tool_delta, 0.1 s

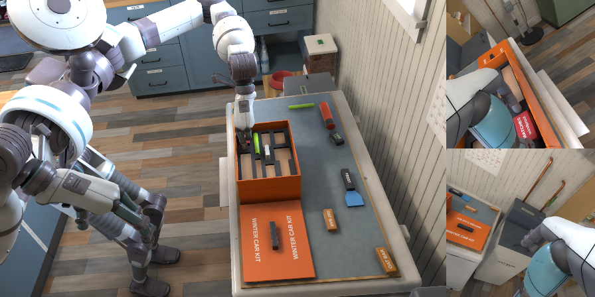R -299 601 427, 0 100 -1, 98 0 -19, 119, tips 21 -14 152, 30 130 154, 6 130 155. L -41 894 976, -1 98 17, -3 -17 98, 35, tips 21 -19 153, 21 -95 155, 9 -55 80. Base. Camera 1018, -9 69 72, 99 13 0

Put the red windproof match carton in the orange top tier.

R500500500t500500500i500500500 L500500500500500500504t500501500i499497500m500500500 B500500500
